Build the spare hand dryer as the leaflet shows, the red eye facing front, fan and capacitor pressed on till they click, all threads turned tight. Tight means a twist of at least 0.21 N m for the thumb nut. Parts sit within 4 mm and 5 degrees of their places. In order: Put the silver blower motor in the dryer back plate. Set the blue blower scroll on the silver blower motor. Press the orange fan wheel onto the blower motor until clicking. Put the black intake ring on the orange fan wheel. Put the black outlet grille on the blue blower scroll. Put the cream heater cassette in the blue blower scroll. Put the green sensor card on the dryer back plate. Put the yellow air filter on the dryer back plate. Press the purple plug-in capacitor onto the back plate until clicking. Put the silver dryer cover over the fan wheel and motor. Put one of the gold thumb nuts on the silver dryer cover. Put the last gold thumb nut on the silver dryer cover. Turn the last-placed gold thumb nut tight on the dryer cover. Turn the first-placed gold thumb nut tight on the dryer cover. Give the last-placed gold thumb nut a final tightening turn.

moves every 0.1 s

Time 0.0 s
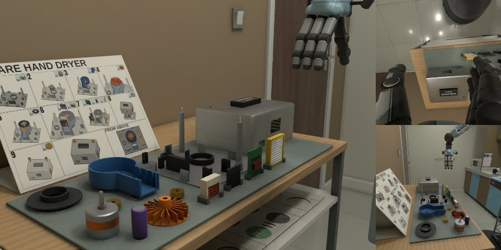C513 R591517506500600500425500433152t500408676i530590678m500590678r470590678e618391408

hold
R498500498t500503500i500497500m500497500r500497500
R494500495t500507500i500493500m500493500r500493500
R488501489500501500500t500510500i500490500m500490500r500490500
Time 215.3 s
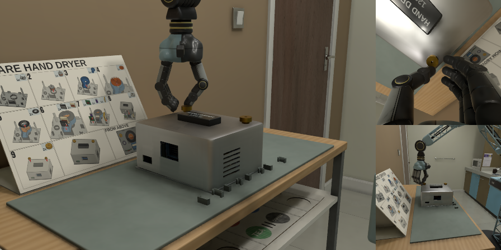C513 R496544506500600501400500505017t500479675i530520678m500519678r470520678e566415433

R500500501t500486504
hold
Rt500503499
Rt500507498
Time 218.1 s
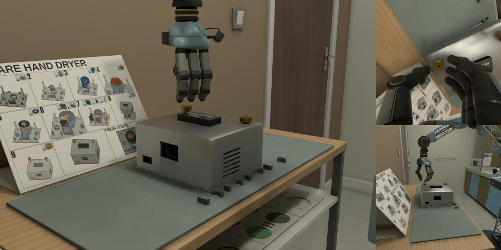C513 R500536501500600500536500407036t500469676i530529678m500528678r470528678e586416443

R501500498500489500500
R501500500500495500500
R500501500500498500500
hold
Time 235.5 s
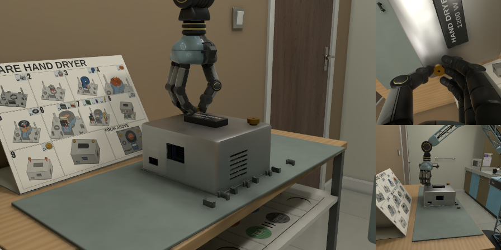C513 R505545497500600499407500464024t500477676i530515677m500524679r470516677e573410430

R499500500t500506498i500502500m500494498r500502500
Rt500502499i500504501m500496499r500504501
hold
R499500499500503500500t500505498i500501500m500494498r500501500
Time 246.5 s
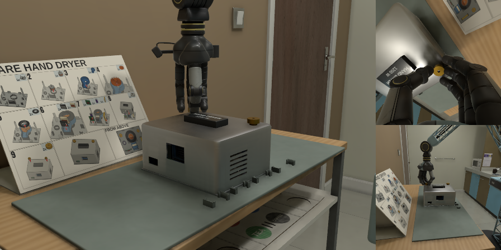C513 R504545497500600499498501600023t500477675i530516676m500523678r470515676e555409417

R500500501500543500500
R500500500500543499500
R500500500500543500500
R500500500500543500500
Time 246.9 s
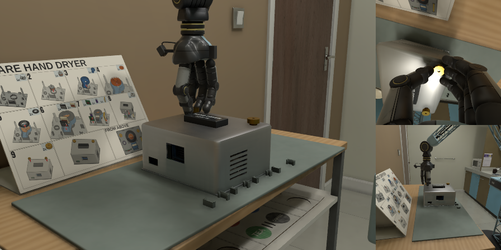C513 R504545497501600499552500586023t500477675i530516676m500523678r470515676e549411413

R500500500500543500500
R500500500499543500500
R501500500499543500500
R501501500500543500500
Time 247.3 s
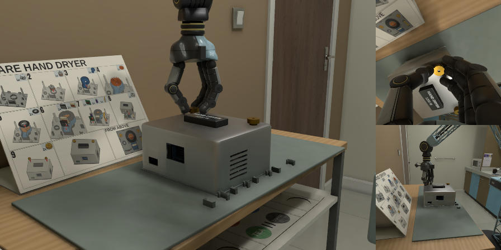C513 R504545497500600499595500530023t500477675i530516676m500523678r470515676e543413409

R500501499500542500500
R500500499500542500500
R500501499500542500500
R500501499500530500500
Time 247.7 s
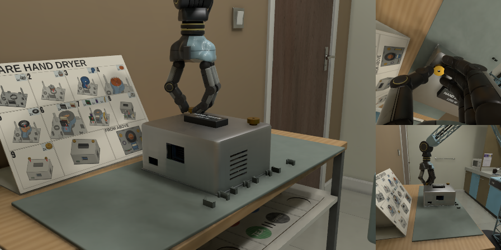C513 R504545497500600499595499468023t500477675i530516676m500523678r470515676e537415404

R500500499500513500500
hold
hold
R500500499500496500500t500507498i500499500m500493499
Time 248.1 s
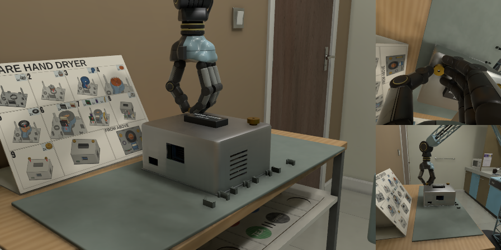C513 R504545497501600499590499457023t500477675i530516676m500523678r470515676e535416403

R500500499500489500500t500502500i500499500m500498500
R501499499500474501500t500499500i500501500m500501500
R501498500500459501500r500501500
R501497501500452500500t500499500i500502500m500501500r500502500
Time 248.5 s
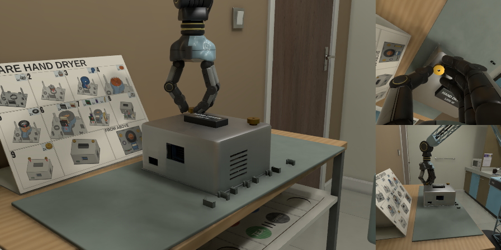C513 R504545497500600500598499482025t500476675i530516676m500524678r470515676e539414406

R500497500500451500500t500499500i500502500m500501500
R500498499500451500500t500497499i500505500m500504499r500504500
R501498500500451501500t500494500i500508501m500506499r500510501
R500500500499451500500i500508502m500504500r500510502
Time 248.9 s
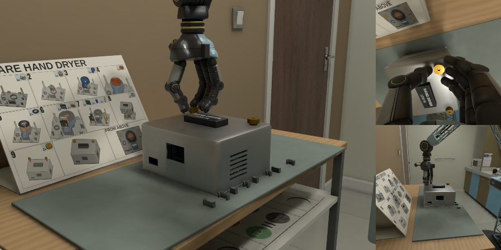C513 R504544497501600500585499553030t500474675i530520676m500527678r470518676e547411410

R500500500499451500500i500507502m500501501r500508502
R500500500500451500500
R501499500500452501500r500503500
R500500500500453500500m500499500
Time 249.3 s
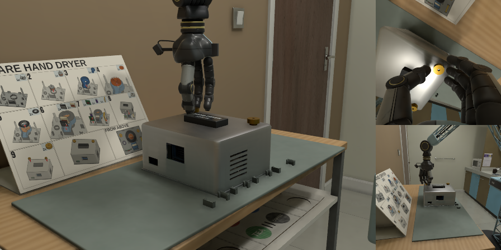C513 R504544497501600500519500598037t500470675i530528678m500529678r470528678e554409415

R500500501500453500500i500501500
R500500500499453500500
R501500500499454500500
R500500500500454500500
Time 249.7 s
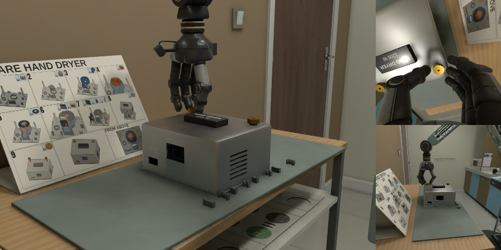C513 R504544497501600499452501588036t500470675i530529678m500529678r470529678e560409420

R499500500500454501500
R500500500500454500500
R501500500500453500500
R500500500499453500500
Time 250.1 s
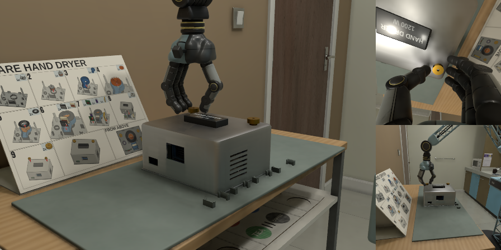C513 R504544497501600500407501536036t500470675i530529678m500529678r470529678e566409425

R501500500499454500500
R501501500500454500500
R500502500500452500500
R500503500500451500500
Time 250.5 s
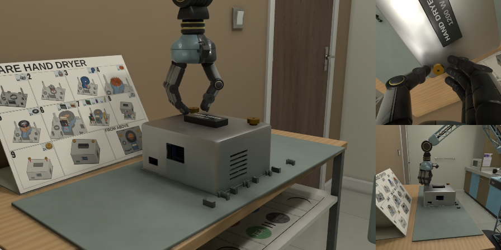C513 R504544497501600500406501467036t500470675i530529678m500529678r470529678e572410430

R500504501499452500500
R500503500499459500500
R501503500500470500500
R501503499500482500500
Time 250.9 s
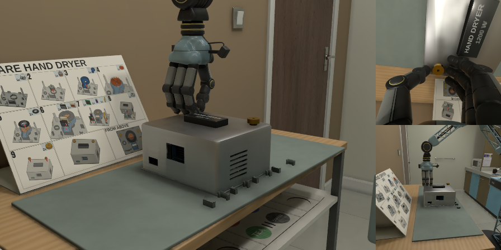C513 R504545497500600499441500419035t500470675i530529678m500528678r470529678e578412435

hold
Rm500501500
hold
Rt500499501
Rt500502500i500497500m500497500r500497500
Rt500504500i500496500m500496500r500496500
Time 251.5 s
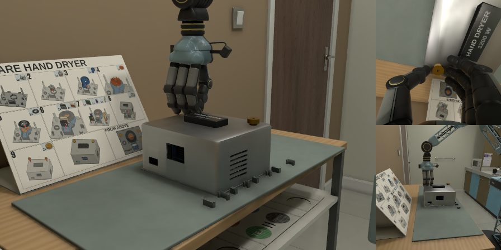C513 R504545497500600499447500415036t500470675i530528678m500528678r470529678e578412435

Ri500495500m500496500r500496500
Ri500496500m500496500r500496500
Rt500504500i500496500m500496500r500496500
Ri500496500m500496500r500496500
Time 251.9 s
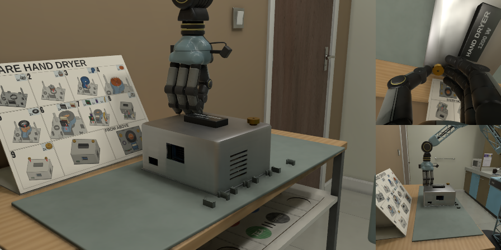C513 R504545497500600500447500415028t500473675i530523678m500524678r470524678e578412435

Rm500501500
Rt500501500i500500499m500499500r500501500
Rt500506498i500498499m500496499r500498499
Rt500511496i500496498m500493498r500496498
Rr500495498
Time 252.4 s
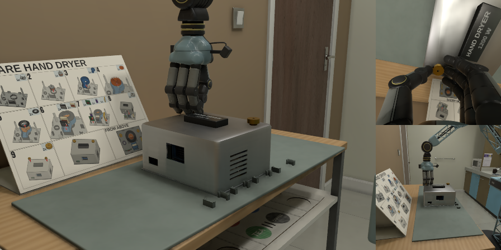C513 R504545497500600500447500415025t500475675i530519677m500523678r470520677e578412435

Rt500511496i500496499m500492498r500496499
R500502499500503500500t500510497
R500502499500506500500
R500502499500512500500t500510497m500491498r500499500
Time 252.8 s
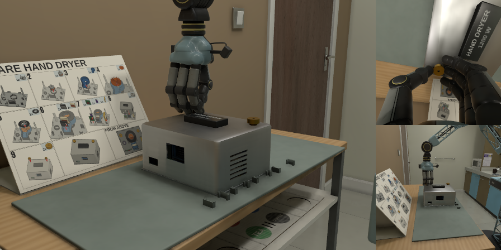C513 R504545497500600499445500417024t500476674i530516676m500523677r470516676e578412435

R500502499500518500500
R500502499500526500500
R499502499500534499500
R499502499500540499500
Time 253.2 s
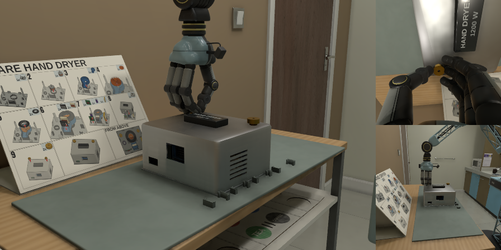C513 R505545497500600499419500442024t500477675i530515676m500524678r470516676e575411432

R499502499500542500500
R499502499500543500500
R499502499500543499500
R499502499500542499500
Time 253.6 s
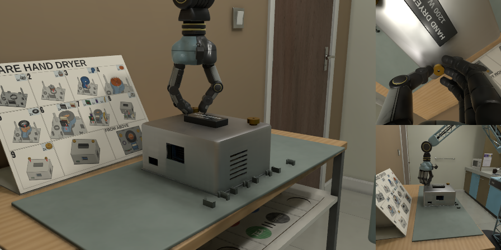C513 R505545497500600499400500499024t500477675i530515676m500523678r470516676e569410428

R499502500500542500500
R499502500500542500500
R499502500500543499500
R499502500500543499500
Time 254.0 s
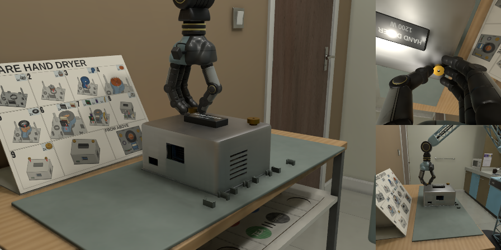C513 R504545497500600499417501556024t500476675i530515676m500523677r470516676e564409424

R499502500500542500500
R499502500500542500500
R499502500500543499500
R499502500500543499500
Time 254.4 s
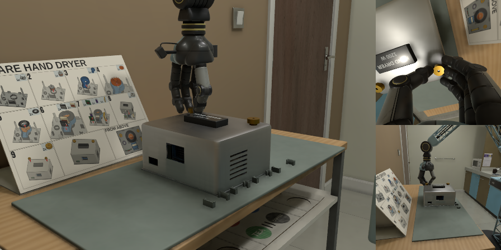C513 R504545497500600499457501590024t500476675i530515676m500523677r470516676e558409419

R499502500500542500500
R500502500500542500500
R500502501499543500500e482504489
R500503501499543500500
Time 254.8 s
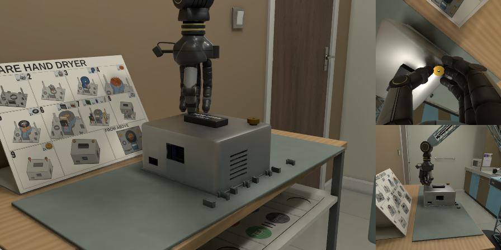C513 R504545497500600499524501597024t500476675i530515676m500523677r470516676e552410415

R500503500500542500500
R500502500500542499500
R500502500499543500500
R500503500499534500500
